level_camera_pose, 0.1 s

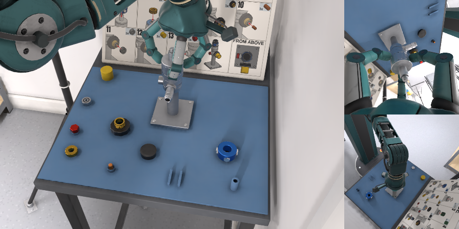R -4 475 555, -21 97 -13, -85 -25 -46, 43, tips 0 -33 138, 23 13 137, -26 15 137. Base. Camera 613, 0 74 67, 100 1 0
R499619389479597487415475454043t500500500i500500500m500500500 B500500500

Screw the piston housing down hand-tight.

R499619389476597494405475480024t500511494i487493491m515491491
